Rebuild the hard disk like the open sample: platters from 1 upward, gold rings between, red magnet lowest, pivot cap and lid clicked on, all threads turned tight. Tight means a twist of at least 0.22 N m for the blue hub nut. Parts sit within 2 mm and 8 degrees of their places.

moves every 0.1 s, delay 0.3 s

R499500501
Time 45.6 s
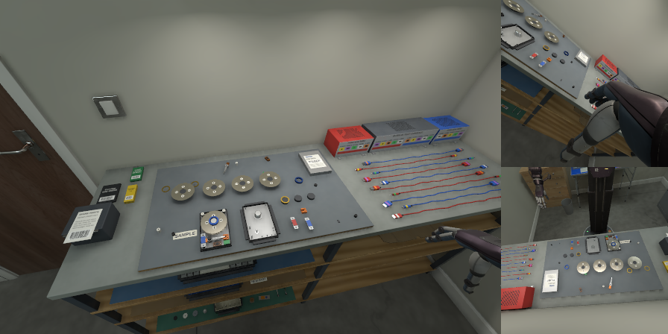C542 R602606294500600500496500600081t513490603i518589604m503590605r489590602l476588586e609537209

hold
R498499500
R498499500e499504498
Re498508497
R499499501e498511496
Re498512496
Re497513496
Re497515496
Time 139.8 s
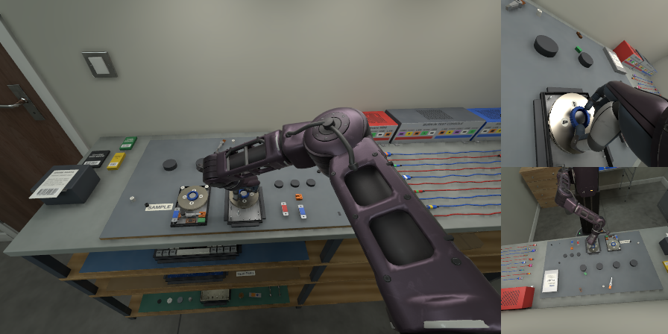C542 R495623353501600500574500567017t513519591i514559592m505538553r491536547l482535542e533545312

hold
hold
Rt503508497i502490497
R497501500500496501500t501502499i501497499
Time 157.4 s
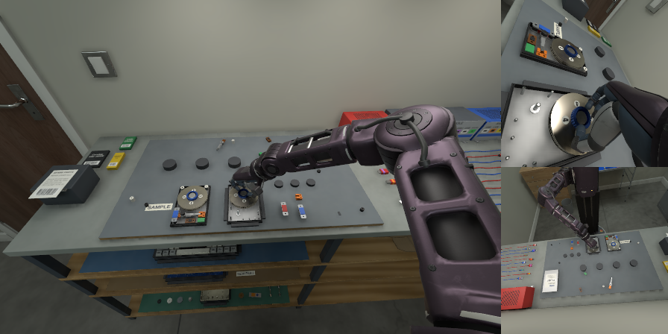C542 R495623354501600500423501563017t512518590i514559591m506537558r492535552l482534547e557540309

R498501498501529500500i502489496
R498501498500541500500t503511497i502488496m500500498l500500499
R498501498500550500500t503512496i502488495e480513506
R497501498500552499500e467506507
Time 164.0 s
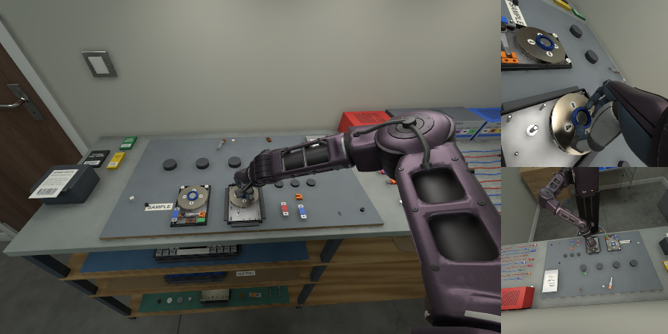C542 R495623354501600499452501588017t513518591i514559591m506536559r492534552l482533547e559546310

R498502498500553499500t502510497i502490496m500500499r500500499e451494503
R498502498500553499500e442486499
R498501498500553499500t501511497i501488496r500500499l501500499e442491496
R498501499500537499500e462498495
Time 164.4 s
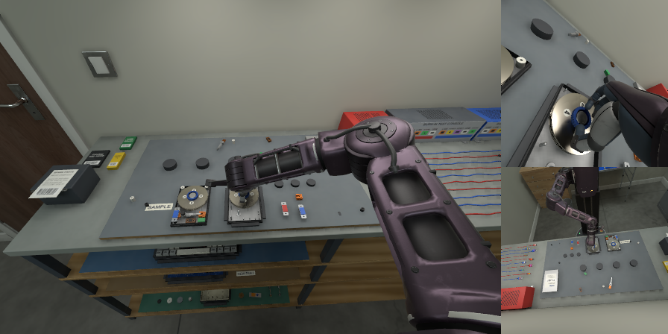C542 R495623354499600499536501593017t513518591i515559591m506536558r492535552l482534546e541547313

R498501499500516500500t502512496i502487495m500501499r500500499
hold
Rt502513495i502486494r500501499l500500499
R498501499m500500499
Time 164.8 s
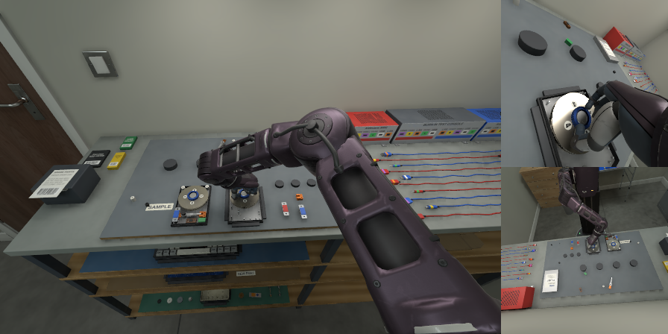C542 R495623354500600499583500555017t513519591i514560591m506537557r492535551l482534546e526545311

Rt500506498i501494498r500500499
R498500499500499500500t500499500i500501500m500500501r500499501l500500501
R498500499500484500500t500497500i500503500m500500501r500499501l500500501
R498501500500464500500t500496500e525490502
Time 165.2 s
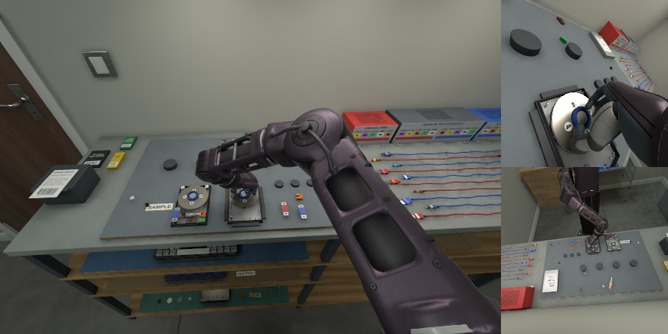C542 R495623354500600500584501554017t514519591i514560591m506537555r492535549l482534545e526545311

R500501500500452500500e538494503
R500500499500448500500e550503502
R499499499500448501500i500501500m500500502r500500501l500500501e550508500
R499499500500448501500m500499504r500499502
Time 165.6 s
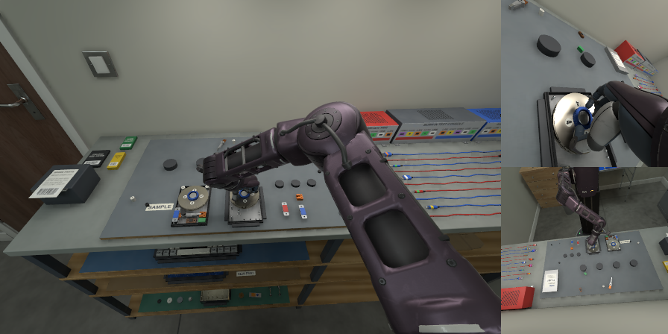C542 R495624354500600499560501580021t514516591i514562591m506537556r492535550l482534546e531543312

R499499500500448500500t500501500m500499504r500499504l500500502e542505494
R499499499500448500500m500500503e534506494
R499500500500456501500m500500502
R499500500500468501500r500500502l500499503
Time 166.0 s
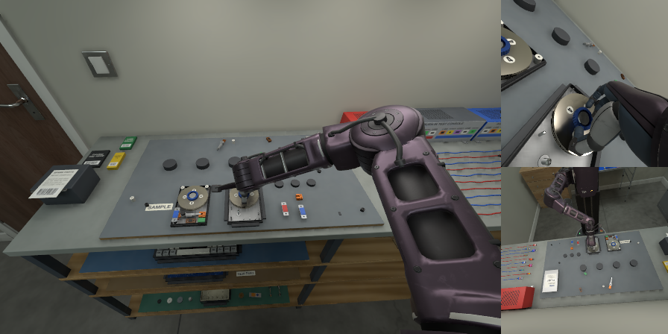C542 R494624354501600499476501597022t514515591i514563591m506536560r492534552l482534547e554544311

R499499500500475500500m500500501e499491499
R499499500500477500500e498496500
R499499500501477500500
R499499500501476500500
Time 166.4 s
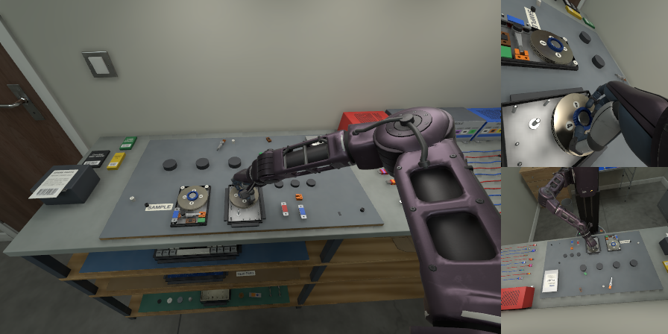C542 R494624354501600499430501571022t514516591i514563591m506536562r492533555l482533550e559543309

R499500499500474500500
R500500499500473500500t499500500
R499500499500470500500
R498500499500460500500
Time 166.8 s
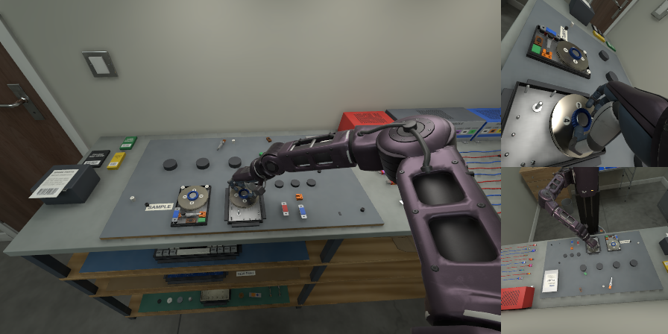C542 R494623354501600500409501542022t514515591i514563591m506537562r492533556l482533550e562551309

R498500499500451500500e466524506
R499500499500448500500
R498500498501453500500
R498500497501473500500
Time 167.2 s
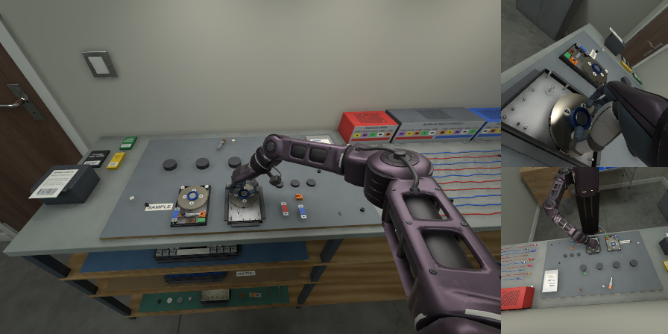C542 R494624354501600500401501487022t513515591i514563591m506537562r492533556l482533550e556564310

R500499498
hold
hold
hold
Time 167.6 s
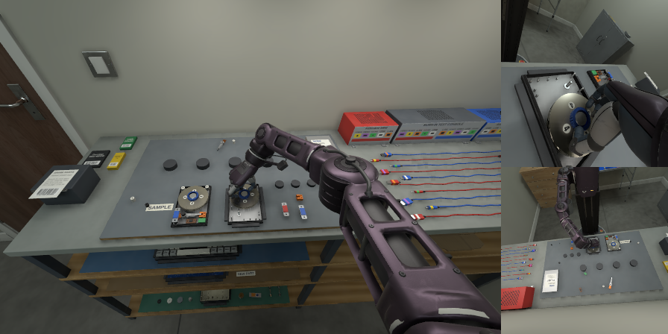C542 R494624353499600500416499446023t513515591i514563591m506537562r492533556l482533550e542567311

hold
hold
R499500500t500501500
hold
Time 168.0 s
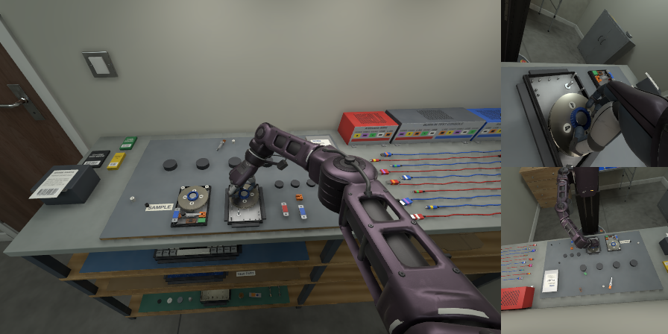C542 R494624353500600500416500446022t513515591i514563591m506537562r492533556l482533550e542566311

R499500499
hold
Ri500498500
Ri500495500
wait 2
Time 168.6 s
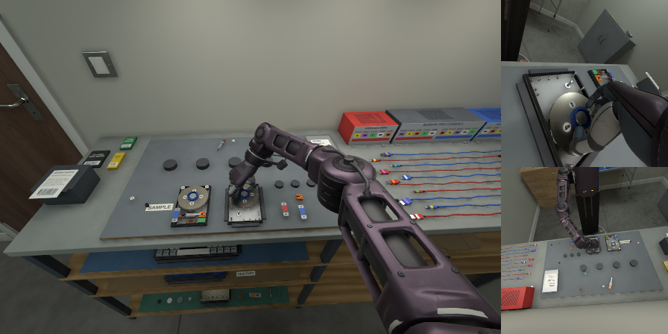C542 R494624354500600500416500446022t513516591i514563591m506537562r492533556l482533550e542567311

Rt501505499i501497499r500500499l501500499
Rm500500499r500500498l501500498
Rt501506499i501497499m500500498
R499500499500515500500i500497499
R499500499500536500500r500501499e547492497
R500500499500549500500t500505499l500500499
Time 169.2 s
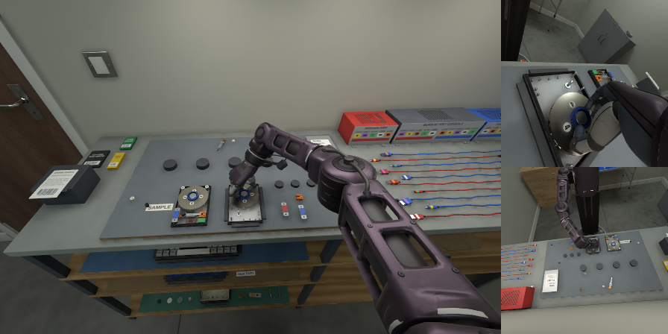C542 R494624354500600501416500446018t514517590i515558591m506537561r492533555l482533549e542566311

R500501499500552500500m500500499
R499501498500546501500e527475495
R498500498500535501500
R498501498500528500500
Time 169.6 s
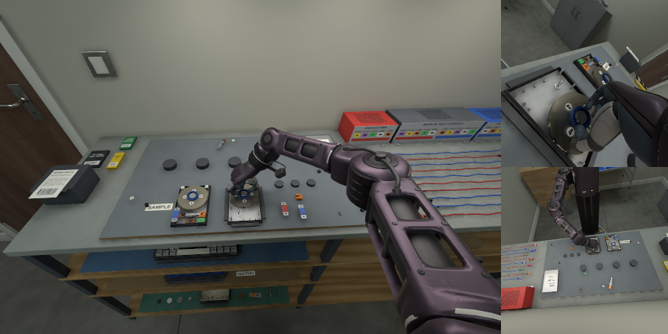C542 R494623354502600500400502498017t513518591i514559591m506537560r492534553l482533548e560561309

R498501499500527500500e485459502
R498501498500525500500e478460502
R498501498500523500500e486479501
R498501498499522500500e503505500
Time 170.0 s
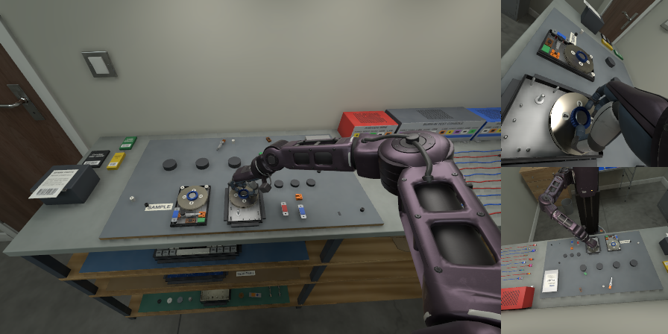C542 R494623354501600500412501548017t512518591i514559591m506537559r492534553l482533548e560546309

R498501499500522500500
R499501499501524499500t504505498i501494498r499500499
R498501499501535499500
R498501500500546500500e485514505
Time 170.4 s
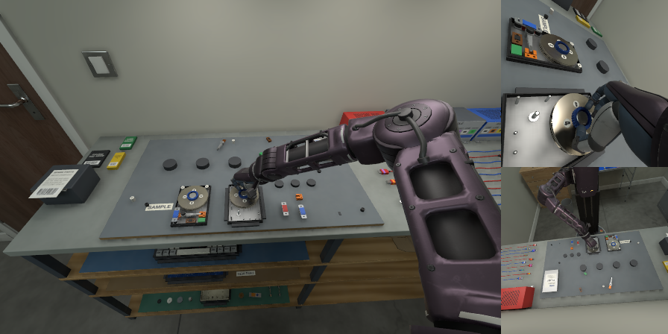C542 R495623354500600499434501575017t512518591i514560591m506537559r492534553l482533548e560543309

R498501499500552500500
R498501499501553499500t502507498i501492498m500500499r500500499l500501499e463507507
R498501499500554499500e453500506
R498501499500553499500t501508498i501491498m500500498e447488502
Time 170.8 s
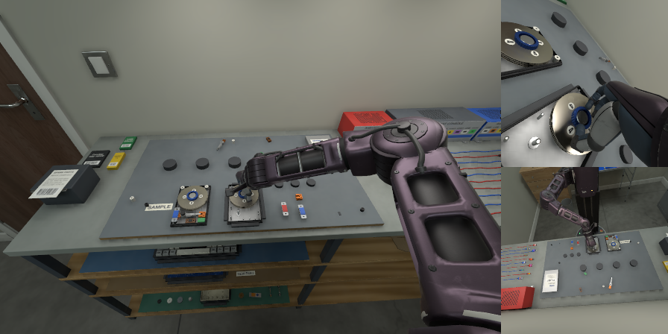C542 R495624354499600499483501599017t513518590i514560591m506537559r491534552l482533547e554549311

R498501499500553499500t501509497i501490497r500501499e441485498
R498501499500549499500e448493495
R498501499500532499500t502510497i502489496r500501499l500500499
R498501499500512499500
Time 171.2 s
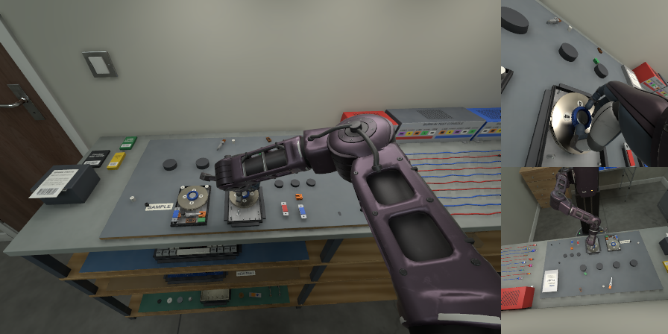C542 R495623354499600499558501582017t513518590i514560591m506537558r491534552l482534547e534545312

Rt502512496i502487495m500500499r500500499
hold
Rt501510497i501490496r500500499
R498500499t500503499i500496499r500501500
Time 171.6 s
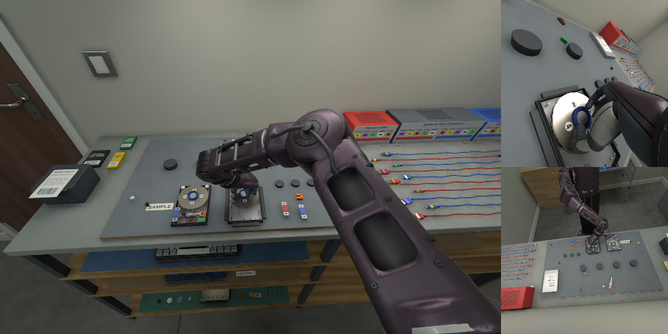C542 R495623354499600500584501554017t513519590i514560591m506537557r491535551l482534546e526545311

R499500499500496500500t500499500i500501500m500500501r500500501
R499500500500478500500t500497500i500503500r500500501
R499501500500459500500
R499500499500450500500e541493502
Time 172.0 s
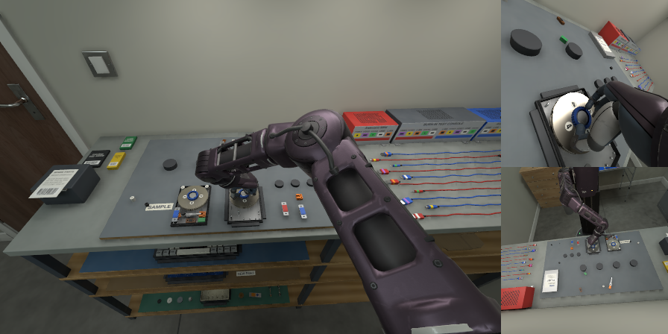C542 R495623353499600500584501555017t514519590i514560591m506537556r492535550l482534546e526545311

R499500499500448500500m500500501r500500501l500500501e550508502
R500499500500448500500m500500503r500500502l500499502
R500499500500447500500m500500504l501499502e544506496
R499499500500447500500r500500502l501499502
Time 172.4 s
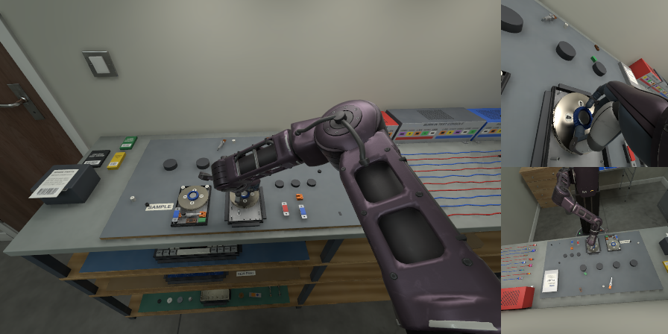C542 R495624354500600499529501596021t513516590i514563591m506537557r492535551l482534546e543544312

R499500500500450501500m500500502l501499502e531506494
R499499500500460501500r500500502
R499499500500472501500m500500501
R499499500500477500500r500499501l500500501
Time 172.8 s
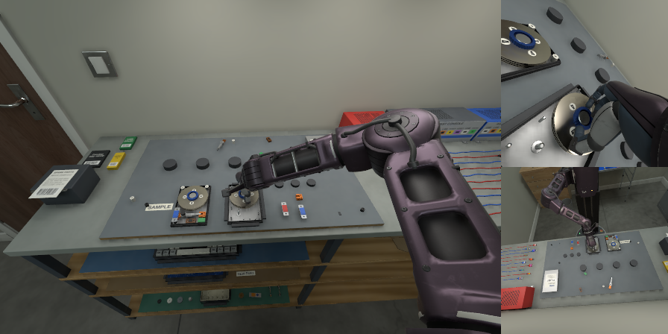C542 R494624354501600499453501588021t514516590i514563591m506537561r492535553l482533548e558545310

R499499501501478500500e498496500
R499499501501477500500r500499501
R500500500500475500500
R499500499500474500500
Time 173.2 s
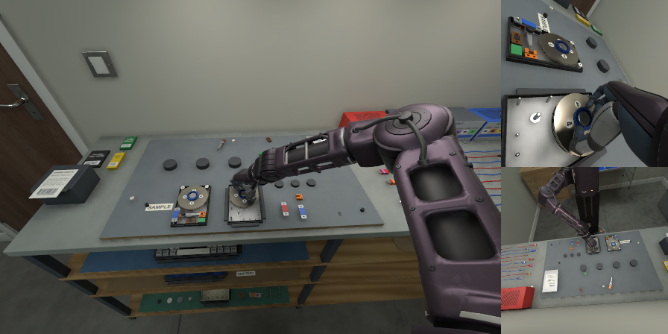C542 R494624354501600499426501567021t514516590i514563591m506537562r492534555l482532550e559542310

R499500499500474500500
R498500499500468500500
R499500499500458500500
R499500498501451500500e465521507
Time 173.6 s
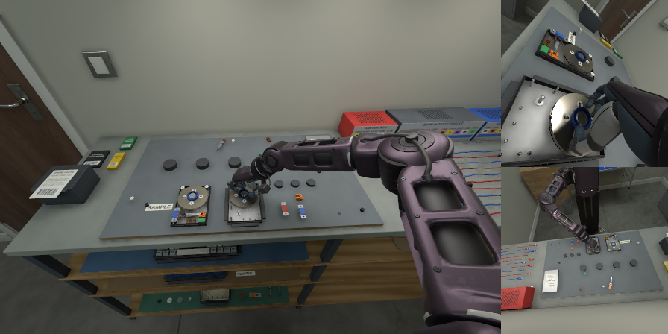C542 R494624354501600499405501531022t514516590i514563591m506537562r492534556l482532550e563555309

R498500499501448500500
R498500498501456500500
R498500497500477500500
R500499498500492499500
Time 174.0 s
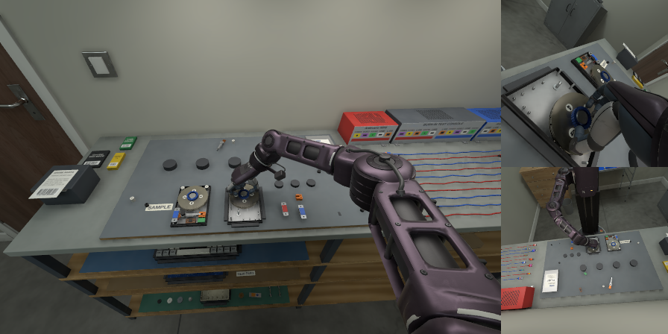C542 R494624354500600500407500464022t514516590i514563591m506537562r492534556l482532550e549566311

hold
R499500500
hold
hold
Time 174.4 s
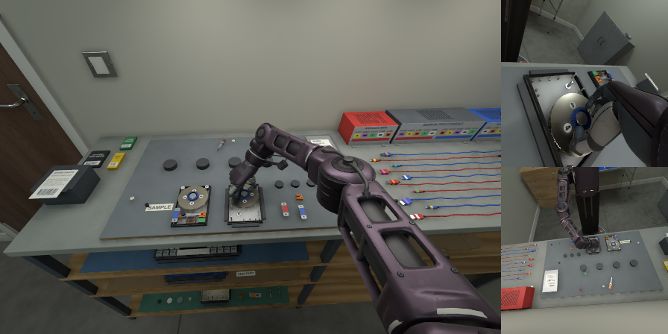C542 R494624353499600499416499445022t513515590i514563591m506537562r492534556l482532550e541567311

Ri500495500
hold
Ri500495500
Rt500504499i500498499
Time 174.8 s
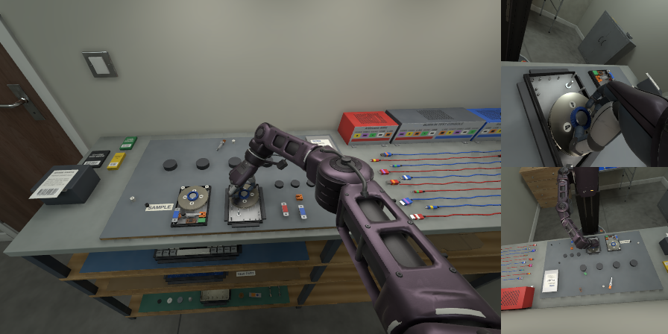C542 R494624354500600500416500446021t514515590i514562591m506537562r492534556l482532550e540567311

Rt500505499i500498499m500500499r500500499l500501499
Rt500506499i500497499m500500498r500500498
R499500499501508500500l500501498
R499500499501527499500r500500498e540494498
R500500499500543500500m500500499
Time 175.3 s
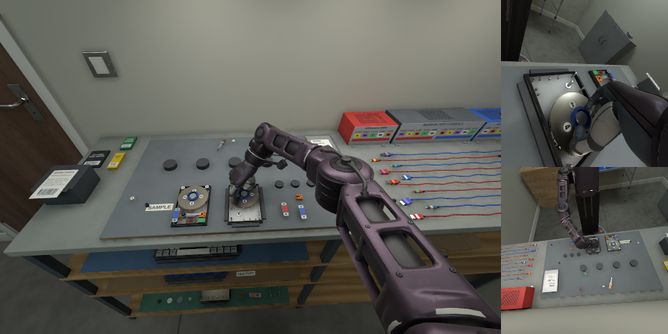C542 R494624354500600500416500446018t514517590i514558591m506537562r492534555l482532550e541567311

R500501499500551500500e548484493
R499501498500550500500t502504498
R498500497500540501500e519472496
R498501497500532501500
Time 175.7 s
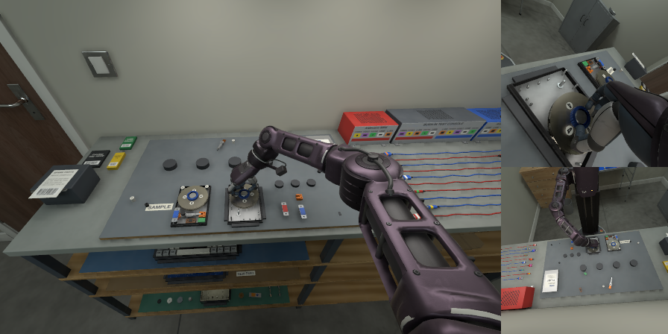C542 R494624354501600500401501488017t512518591i514559591m506537560r492534553l482533548e559562310

R497501498500528501500e491464502
R497501498500526500500
R498501497499524500500t503505498i500496499m500500499e482469501
R498501497499522500500e496492500
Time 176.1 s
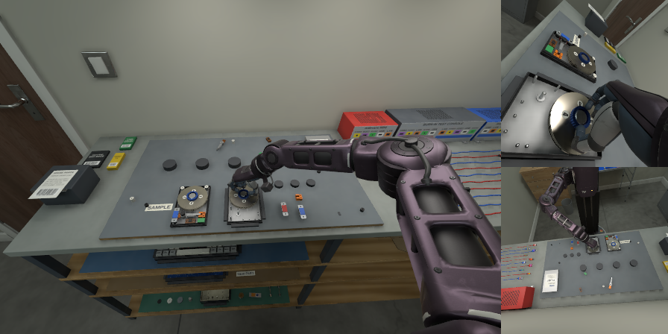C542 R494624354501600500410501543017t512518591i514559591m506537560r492534553l482533548e561549309

R498502498500522500500
R499501499500523500500
R499501500500529500500t503506498i501494498r500501499l500500499
R499501500500541499500
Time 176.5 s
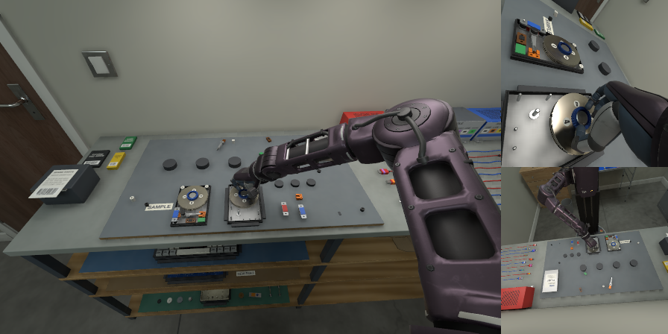C542 R495623354500600499430501571017t513518591i514559591m506537559r492534553l482533548e559542310

R499501500501550499500t502507498i501492498m500500499r500501498
R499501499501553499500e467508507
R499501499500553500500t502508497i501491497l501500499e460501506
R500502499500553500500e452494504
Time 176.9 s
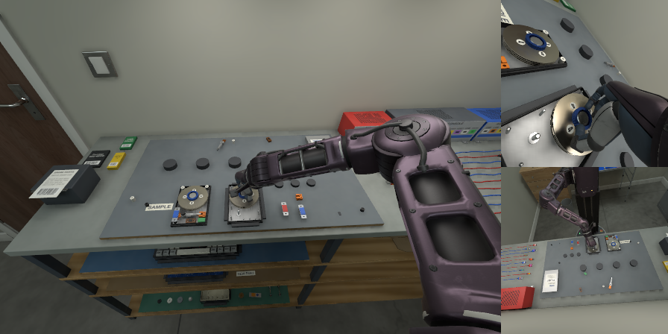C542 R494623354500600499474501597017t513518590i514560591m506537559r492535552l482533547e556549311

R500501498500546499500t504510497i501489496m500500499r500500499e452490501
R500501498500533499500e463492499
R501501497500522499500t504511496i501487495m500500498l500501499e475495498
R501499498500493500500e507503501
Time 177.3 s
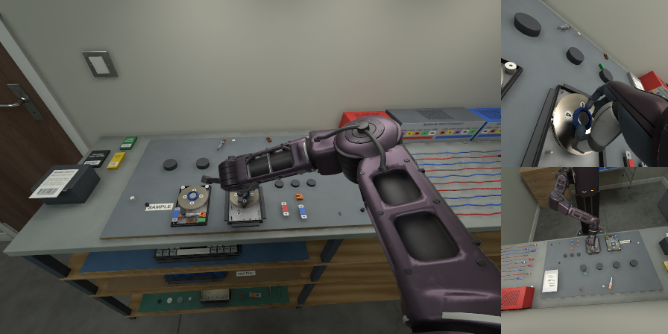C542 R495624354499600499548501588017t512518590i515560591m506537558r492535551l482533546e538547313

Rt502512496r500500499
Rt501513496i502486495
Rt499514495i502485494l500500499
Rt499515494i503484493m500501499r500501499
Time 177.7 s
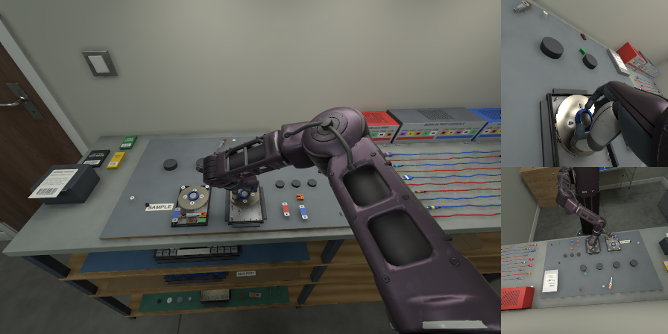C542 R495624354499600499558501582017t516519590i514560591m506537556r492535550l482534545e537546312

R501500497
R502500495t499516494i503482492
R502500494500502500500
R502501494500506499500t499517493i503482491m500500499r499500499l500501499e492496499
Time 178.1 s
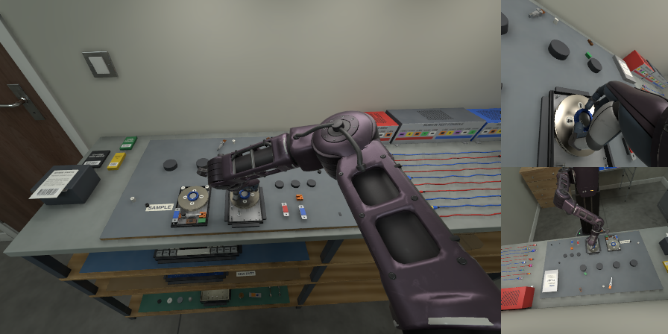C542 R494624354499600499557501582017t516519591i514560592m506537555r492535549l482534544e537547312

R502501494500509498500e487494498
R503501494500511499500t500518492i504480490e489499499
R503501494500511500500e492503500
R503501495500508499500e493500499
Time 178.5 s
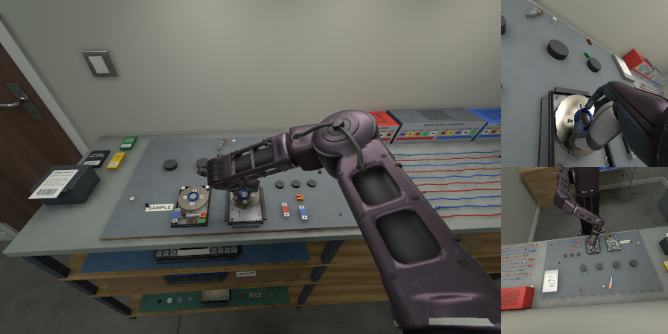C542 R495623353499600500561500579017t516520591i514560592m506538554r492536548l482535544e534544311

R502501495499505499500e494499499
R502501495499504500500e496501500
R502501495500504500500e496501500
R502501495500505500500e494498499
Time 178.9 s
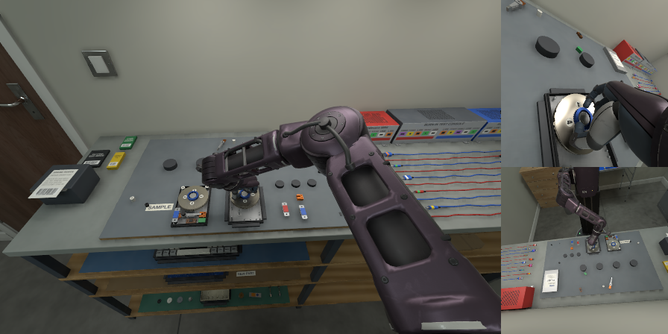C542 R495623353500600501570499571016t516520591i518560592m506538554r491536548l482535543e531544311

R502501495499506500500
R502501495499508500500
R502501495499509500500m500500499r500501499l500500499
R503501495500508500500
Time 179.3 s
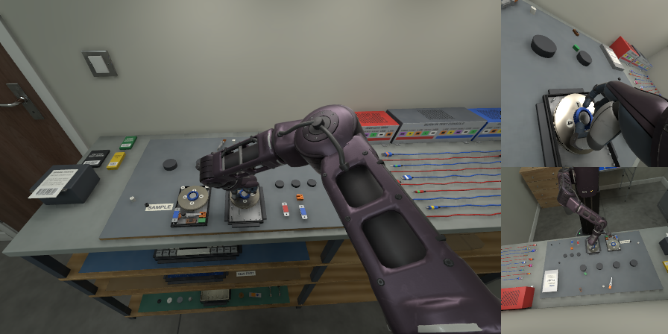C542 R495623353500600501574499567016t514520591i519560592m506538554r491536548l482535543e529543311

R503501495500506500500t504518491
R503501494499505500500
R503501494499505500500
R503501494499505500500e495499499
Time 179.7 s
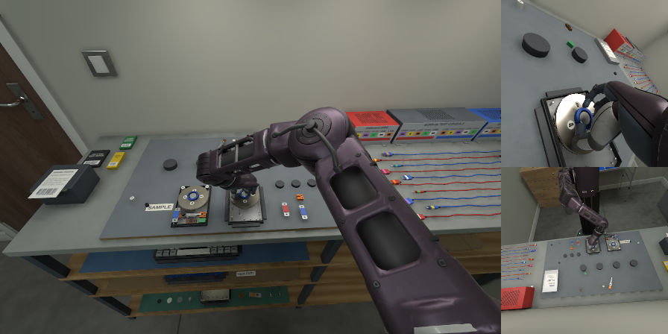C542 R495623353500600501580500560016t512521591i519560592m506538553r491536547l481535543e528545311

R501499498500499500500t506518491i499479489e501501500
hold
hold
Ri504480490
